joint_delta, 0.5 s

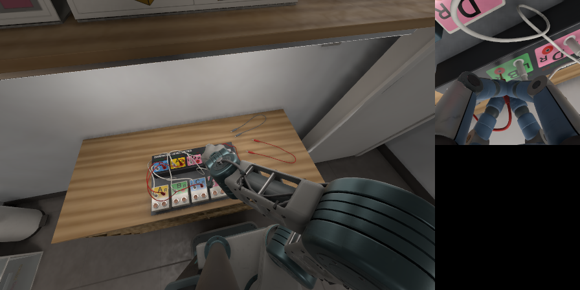R joints -62 -65 4 135 19 14 8, -6 514 104, -1 53 -85, -34 79 50, 3, tips 0 -10 155, 7 0 157, 0 12 158, -16 0 160. Torso joints 521. Base. Head 78 60. Camera -46 229 696, 10 49 -87, 98 -21 0

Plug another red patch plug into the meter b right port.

R500501522506497473508497t500520487i465500471m500461470r544500466 B500500500
